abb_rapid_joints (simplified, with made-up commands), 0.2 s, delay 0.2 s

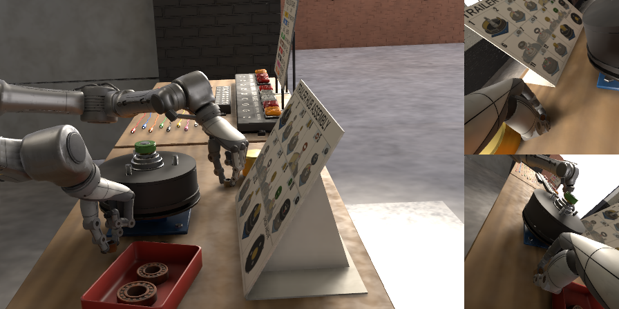R joints 97 76 -105 133 76 -28 23, 541 -158 31, 0 1 -100, 49 87 1, 4, tips 16 36 134, 17 66 135, 7 47 73, -10 44 64. L joints 60 49 -48 95 66 -66 17, 750 186 18, 0 0 -100, -81 58 0, 6, tips 16 -34 134, 17 -64 135, 7 -48 68, -11 -46 60. Torso joints 543. Base. Camera 789 -1104 487, -2 95 -30, 100 1 -4
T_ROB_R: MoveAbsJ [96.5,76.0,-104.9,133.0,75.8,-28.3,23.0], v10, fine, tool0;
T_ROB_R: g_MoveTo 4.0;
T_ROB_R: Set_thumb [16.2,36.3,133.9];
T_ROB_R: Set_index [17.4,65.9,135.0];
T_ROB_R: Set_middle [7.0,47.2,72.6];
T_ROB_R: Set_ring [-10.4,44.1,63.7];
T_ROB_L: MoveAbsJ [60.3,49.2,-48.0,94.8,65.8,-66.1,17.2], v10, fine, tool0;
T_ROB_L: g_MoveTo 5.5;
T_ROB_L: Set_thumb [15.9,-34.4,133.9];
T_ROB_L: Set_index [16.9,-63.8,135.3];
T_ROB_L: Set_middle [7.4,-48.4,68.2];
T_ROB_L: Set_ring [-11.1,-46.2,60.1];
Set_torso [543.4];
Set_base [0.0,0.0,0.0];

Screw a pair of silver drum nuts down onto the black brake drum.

T_ROB_R: MoveAbsJ [104.8,74.6,-92.4,122.3,121.2,-43.1,-19.7], v300, fine, tool0;
T_ROB_R: g_MoveTo 0.0;
T_ROB_R: Set_thumb [18.2,54.3,127.9];
T_ROB_R: Set_index [19.8,49.2,129.1];
T_ROB_R: Set_middle [7.0,48.2,67.7];
T_ROB_R: Set_ring [-11.4,45.7,60.7];
T_ROB_L: MoveAbsJ [61.8,49.6,-47.4,95.7,65.7,-68.2,20.0], v100, fine, tool0;
T_ROB_L: g_MoveTo 0.0;
T_ROB_L: Set_thumb [16.9,-52.4,127.9];
T_ROB_L: Set_index [19.9,-46.1,128.7];
T_ROB_L: Set_middle [7.4,-48.6,67.4];
T_ROB_L: Set_ring [-11.0,-45.5,60.5];
